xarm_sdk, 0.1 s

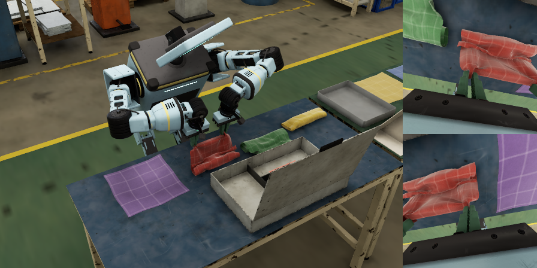R 422 -81 124, -20 0 -98, 1 -100 -1, 2. L 420 79 124, -19 1 -98, -1 -100 -1, 9. Base. Camera 1678 -792 1272, -68 41 -61, 52 85 -1
right.set_servo_cartesian([422.3, -80.6, 123.8, -179.7, 11.3, 0.4])
right.set_gripper_position(15)
left.set_servo_cartesian([419.6, 78.6, 124.1, -179.5, 11.2, -0.6])
left.set_gripper_position(67)
base.move(0.0, 0.0, 0.0)

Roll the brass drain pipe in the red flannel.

right.set_servo_cartesian([438.6, -80.1, 128.9, -179.8, 12.6, 0.3])
right.set_gripper_position(0)
left.set_servo_cartesian([436.8, 77.6, 130.0, -179.4, 12.6, -0.6])
left.set_gripper_position(56)
